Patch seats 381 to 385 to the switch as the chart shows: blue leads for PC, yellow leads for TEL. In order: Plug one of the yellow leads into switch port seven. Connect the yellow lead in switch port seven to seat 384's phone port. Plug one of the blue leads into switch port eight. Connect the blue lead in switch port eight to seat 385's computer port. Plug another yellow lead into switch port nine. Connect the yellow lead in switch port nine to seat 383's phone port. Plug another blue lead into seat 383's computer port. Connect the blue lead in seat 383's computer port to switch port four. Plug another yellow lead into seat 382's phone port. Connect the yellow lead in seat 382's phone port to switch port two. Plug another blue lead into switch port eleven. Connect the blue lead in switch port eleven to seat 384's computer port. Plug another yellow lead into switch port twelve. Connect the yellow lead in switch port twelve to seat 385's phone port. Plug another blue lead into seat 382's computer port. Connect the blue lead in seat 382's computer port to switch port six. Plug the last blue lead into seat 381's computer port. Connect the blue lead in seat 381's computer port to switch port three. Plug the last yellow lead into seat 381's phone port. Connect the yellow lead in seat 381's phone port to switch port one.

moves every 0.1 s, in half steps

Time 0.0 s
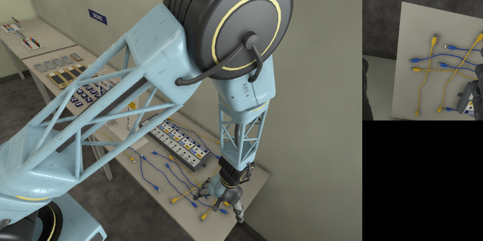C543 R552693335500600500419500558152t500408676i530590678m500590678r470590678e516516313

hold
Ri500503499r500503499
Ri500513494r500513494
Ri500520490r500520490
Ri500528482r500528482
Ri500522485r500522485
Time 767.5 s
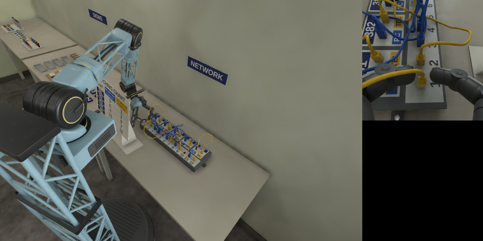C543 R460740501554561443427501431018t500478658i530624657m500520660r470622660e444593495

Rt500505500m500495500
Rm500495500
Rt500504500m500495500
Rt500504500m500495500
Rm500495500
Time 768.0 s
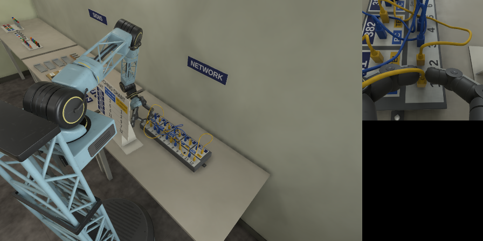C543 R460740501554561443427501431005t500484658i530624657m500513660r470623659e444593495

Rt500504500m500495500
Rt500504500m500495500
Rt500505499m500494499
Rt500505499m500497499
Rt500504497i500499502m500492496r500501499
Rt500509494i500494505m500485491r500497502
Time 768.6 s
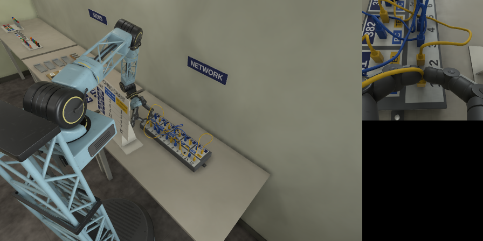C543 R460740501554561443427501431000t500487659i530625657m500510661r470622659e444593495

Rt500512491i500493506m500479486r500493505
Rt500512492i500490508m500480487r500491507
Ri500493505r500494505
Ri500496503m500482489r500497502
Ri500498501
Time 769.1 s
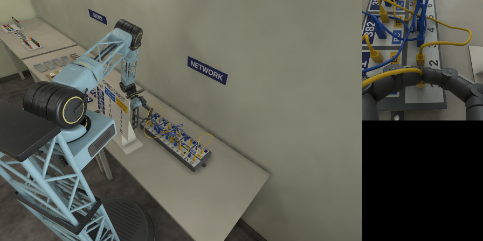C543 R460740501554561443427500431000t500488657i530608671m500508659r470609669e444593495

Rr500499501
Ri500501499r500496502
hold
R500500500i500504497
R500506500r500495503
R500510500i500504497r500494503
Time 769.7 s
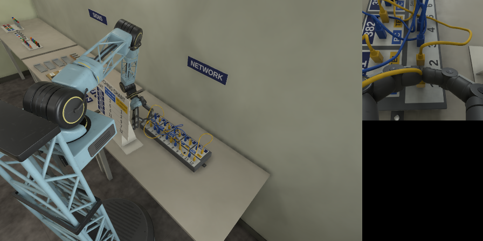C543 R460740501555561443427501431000t500488657i530603674m500508659r470604672e444594496

R500514500t500509495m500486492
R500520500t500506497i500507495m500489495r500499500
R501524498500500500500t500504498i500510493m500493497r500502498
R501524498t500502500i500513491m500495499r500507496
Ri500514490r500510494
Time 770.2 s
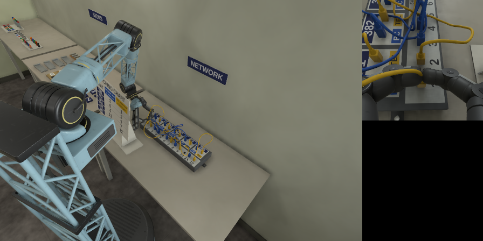C543 R460741501555561443427501432000t500488656i530605672m500508658r470602673e444595496

Rt500503500i500512491r500510494
Rm500493499
hold
R500516500t500505499i500506496m500491498r500501500
R500510500m500490497r500499501
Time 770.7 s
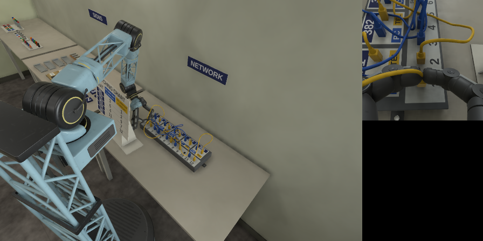C543 R460742501554562443427501432000t500487656i530612668m500509658r470612667e444595496

R500504500
R500500500t500506498i500501499m500489496r500497502
R500498500t500507497i500499501m500488495r500496502
Rt500506497i500497502m500489495r500496502
Rt500504499m500493498r500498501
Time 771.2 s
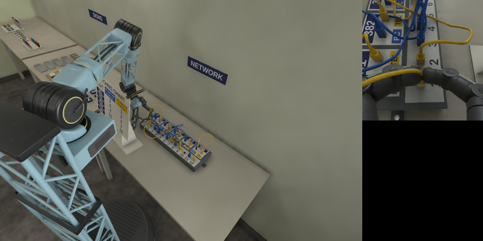C543 R460741501555561443427501431000t500487657i530614666m500508659r470607670e444594496

Rt500503499i500501499m500495498r500503498
Ri500501499r500506496
Rt500502499i500502499m500496498r500506496
Rt500498500i500504497m500502500r500509494
Rt500492500i500508493m500509500r500510493
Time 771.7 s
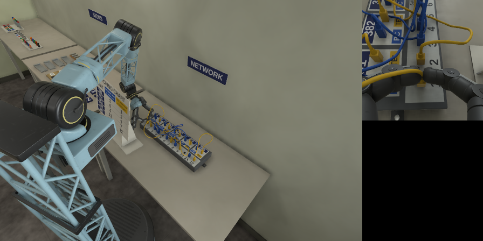C543 R460740501555561443427501431001t500486658i530617664m500510659r470615664e444594496

Rt500490500i500508493m500512500r500511492
Rt500490500i500507494m500512500r500508494
Rt500494501m500506501
Rt500497500
Rr500501499
Rr500502498
hold
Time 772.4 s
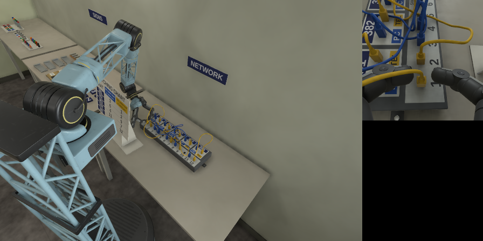C543 R460741501555561443427501432023t500476657i530625657m500522660r470623659e444594496

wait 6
R494496506
R486490513
R472484521
R461482528499500502500
R451482529e481500505
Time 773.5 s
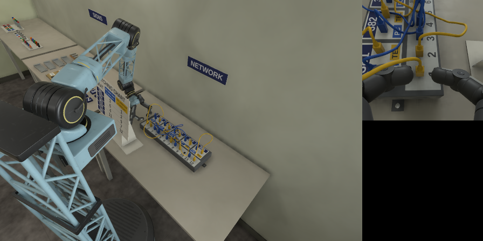C543 R455738505554561443427500432023t500476657i530625657m500522660r470623659e440593497

R446484529
R448484530500502500500
R449484535502504501500
R452484539502506501500
R453486540502506501500
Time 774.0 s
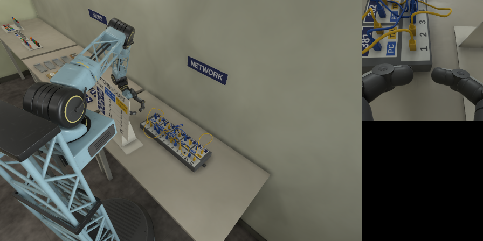C543 R441734514552562442425500433023t500476657i530625657m500522660r470623659e434594498

R453486540501508503500
R455486541502506504500
R465488535502506501500
R475492527502504501500
R485496514
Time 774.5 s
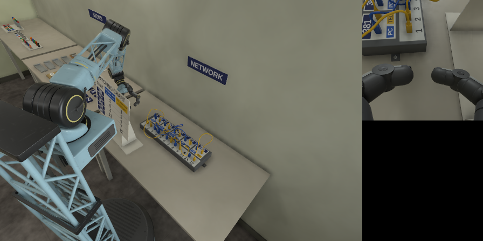C543 R431731524548564440422500438023t500476657i530625657m500522660r470623659e428596500

hold
hold
hold
R510480492499512497500e522490494
R519458483499526497500
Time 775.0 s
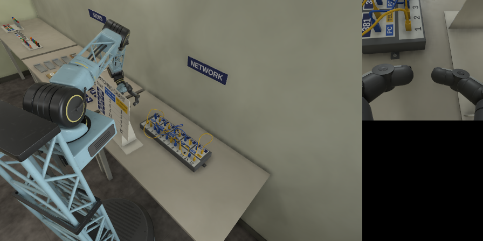C543 R430729524546564438420500440023t500476657i530625657m500522660r470623659e429596499

R530438473498540496500
R534426466496548495500
R533422464494552494500
R530422464494554494500
R525432457493556496500
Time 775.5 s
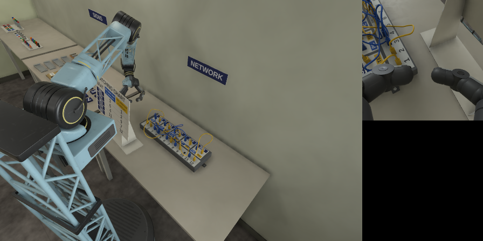C543 R437711515520560423403503477023t500476658i530625657m500522660r470623659e445583494

R521444452496556495500
R514462444497554494500
R510478436498554492500
R507502428500554493500
R508522426504554493500e580474450
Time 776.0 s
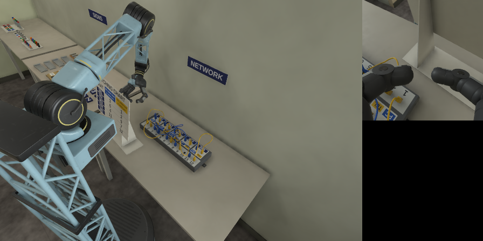C543 R440703500486560421404510525023t500476658i530625657m500522660r470623659e462572483

R515548427508552498500
R519568435512550503500
R526584443516542505500
R527590453518534506500
R520594458514526504500
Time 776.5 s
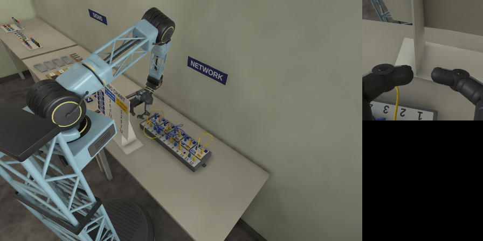C543 R444721484457566439421504561023t500476658i530625657m500522660r470623659e484575470

R509594461511518502500
R499578469507510500500
R493558480
R494532490
hold
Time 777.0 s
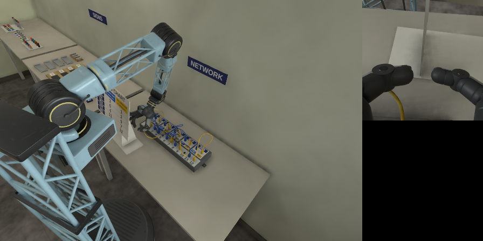C543 R444739477451569446427500568023t500476658i530625657m500522660r470623659e491587467

hold
hold
R496506495t500502501m500498500r500502498
R492514490t500501500m500498499
R487522486499502502500t500505498i500498502m500492496r500499500
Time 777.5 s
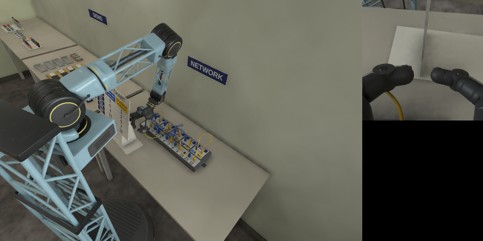C543 R443741477451569447426500568021t500476658i530625657m500521660r470622659e491587468

R484526484t500503500i500499500m500498500r500503497
R482528480499504502500t500503498i500499501m500495498r500502498
R480524479t500499501i500501499m500502502r500505495
R483518481t500500501i500504496r500503497
R486512485500502500500i500503497
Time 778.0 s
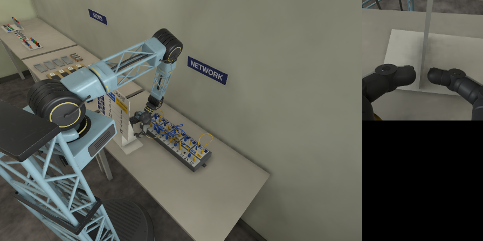C543 R439747472449568447428500569015t500479657i530623659m500517659r470619662e492593468

R492506490r500503497
Ri500504497r500503497
Rr500503497
Ri500502498r500503497
Rt500502500m500498500r500508493
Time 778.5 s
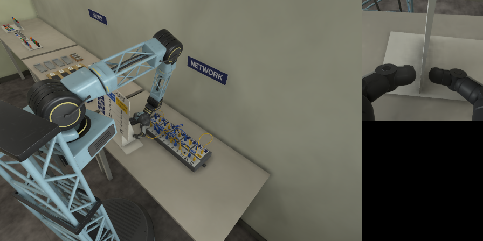C543 R437748471449568448429500570016t500479658i530625657m500518660r470616664e492593468

Rt500505500m500495500
Rt500505500
Rt500505500m500495500
Rt500504500m500495500
Rt500504500m500495500
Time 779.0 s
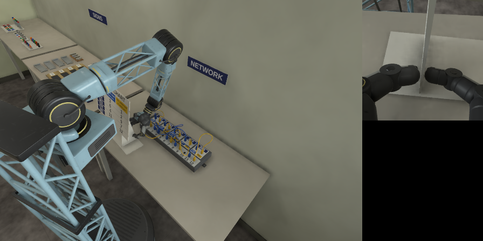C543 R437748471449568448429500570005t500485658i530625657m500512660r470622660e492593468

Rt500504500m500495500
Rt500504500m500496500
Rt500500499i500499501m500498499r500502498
Rt500502497i500495505m500495496r500499500
Rt500504496i500493506m500492494r500495504
Ri500493506m500492495r500493506
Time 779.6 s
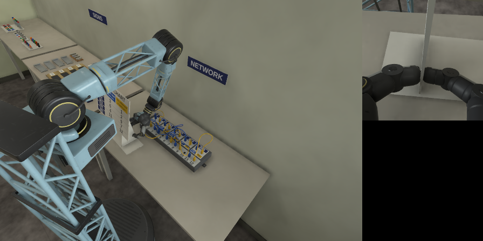C543 R437748471449568448429500570000t500487657i530620661m500509659r470616665e492593468

Rt500505497i500492506m500492496r500494505
R500500500i500492506r500495503
Ri500492506r500496503
Ri500492505r500498501
Ri500492505r500501499
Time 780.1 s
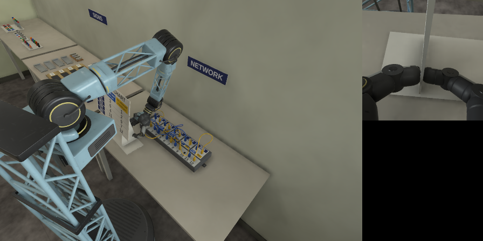C543 R437748471449568448429500570000t500487657i530608670m500508659r470608671e492593468

hold
Ri500493504r500497502
Rr500495503
hold
hold
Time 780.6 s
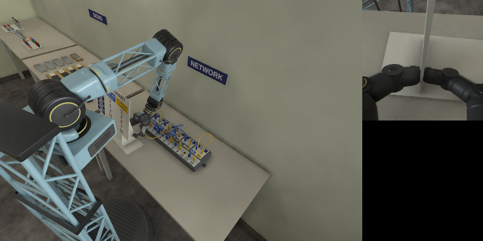C543 R437748471449568448429500570000t500487657i530600674m500508659r470603673e492593468

R503500502i500498501r500498501
R506500506
R511500509
R515500514i500498501r500498501
R519500516
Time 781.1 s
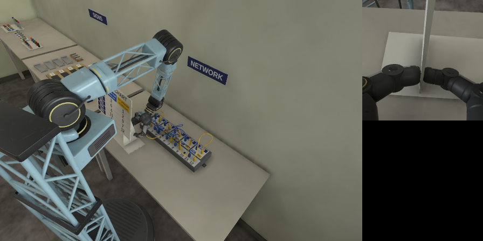C543 R440748473449568448429500570000t500487657i530598675m500508659r470602674e492594468

R520500514
R520500514
R520500514
R517500515m500492496r500498501
R516500512
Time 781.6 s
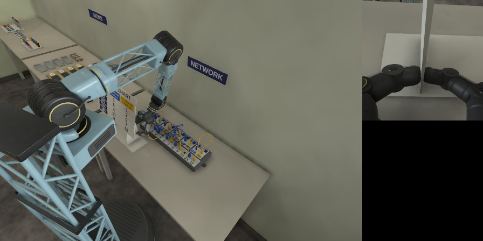C543 R444748476449568448429500570000t500487657i530598676m500508660r470600674e493595467

R515500511
R511500509
hold
R505500503
hold
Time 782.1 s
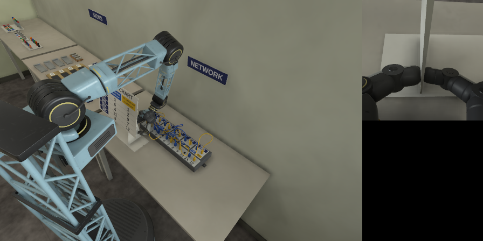C543 R445748477449568448429500570000t500487657i530598676m500508660r470599675e493595467

hold
hold
Rt500503498i500501499m500493496r500501499
Rt500497499i500511493m500502498r500510494
Rt500489502i500521487m500511500r500520487
Rt500487501i500517489m500515501r500521485
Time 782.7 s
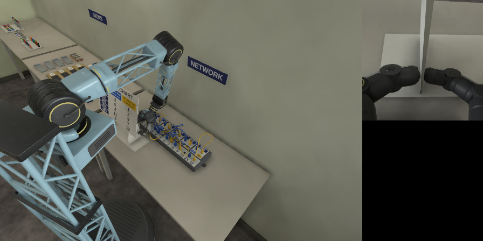C543 R445748477449568448429500570008t500482658i530612667m500514659r470612667e493595467

Rt500487501i500516489m500514501
Rt500490500i500510491m500508501r500509492
Rt500494500
Rt500499500
Rt500502500
hold
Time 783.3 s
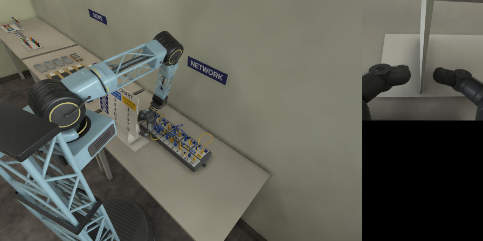C543 R445748477449568448429500570029t500472658i530624657m500524660r470624657e493595467

hold
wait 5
R504490505
R509478508
R514468513500498500500
R514462515501498498500
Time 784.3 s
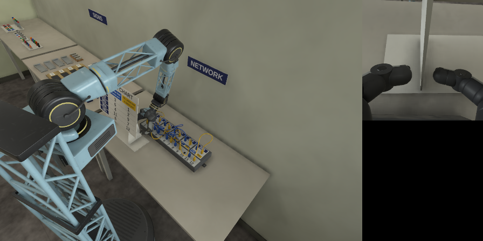C543 R447744479449568448428500570027t500474658i530624657m500524660r470624657e493592467

R515460518
R516458516503500499500
R516460516504500498500
R516460516
R513468514502498497500
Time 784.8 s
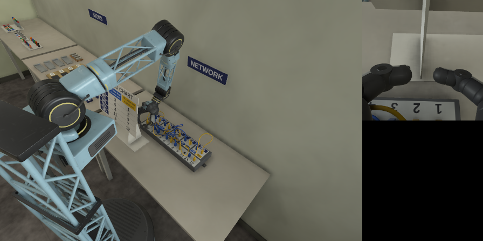C543 R451733483451571449428500570027t500474658i530624657m500524660r470624657e493582465

R511476513
R505486507
hold
hold
Rt500500501
R500496500t500498501m500502500
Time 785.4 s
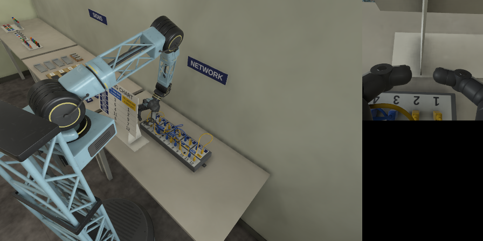C543 R453730485452572449428500569027t500474658i530624657m500524660r470624657e492579465

R505478503t500494501m500506500
R509454508t500489500m500509500
R515428514503500499500t500486503m500511503
R517412515504500498500t500488508m500511508e500428468
R518404506510500494500t500489513m500511513e516416440
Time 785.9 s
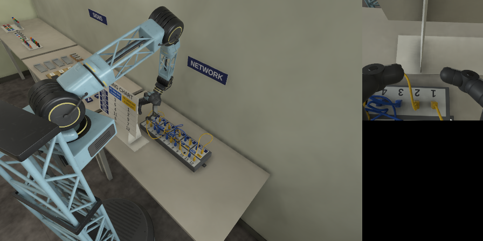C543 R456716488453573451428500569052t500461661i530624657m500536663r470624657e491567460

R521408492519500491500t500491514m500507513e515400423
R540422475528500484500t500493510m500508510
R562440465535498479500
R579460460535494476500
R586474455532492477500
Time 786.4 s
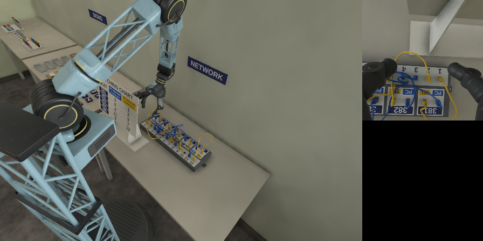C543 R469699482466590471426494566075t500450676i530624656m500548678r470624657e492539439

R587486451528494477500
R585492445524498475500t500500499
R580498438522502474500
R576502433520504474500t500499500
R572502428517508475500
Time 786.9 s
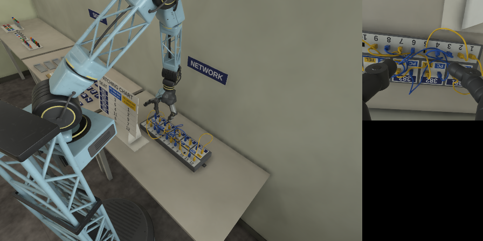C543 R491697467488599492424496564075t500450675i530624656m500548678r470624657e488525423

R567500428516510477500
R553494436514508480500
R539490449512506484500
R522492471506504490500
hold
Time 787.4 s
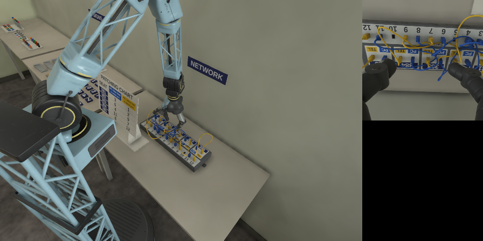C543 R504696453503600504428499569076t500449676i530624656m500548678r470624657e483517418

hold
hold
R498500499
hold
hold
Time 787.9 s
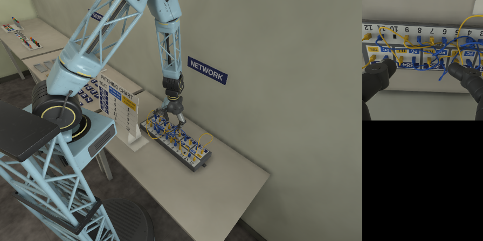C543 R504696453503600503428500569076t500449676i530624656m500548678r470624657e482517419

hold
hold
hold
hold
hold
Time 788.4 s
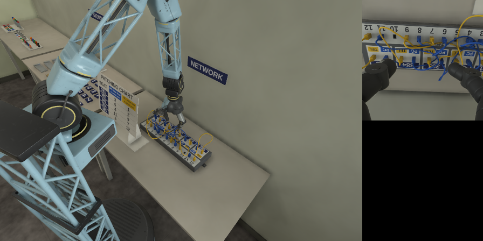C543 R504696453503600503428500569076t500449676i530624656m500548678r470624657e482517419

hold
hold
hold
hold
hold
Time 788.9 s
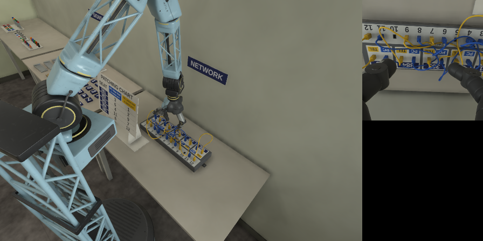C543 R504696453503600503428500569076t500449676i530624656m500548678r470624657e482517419

done
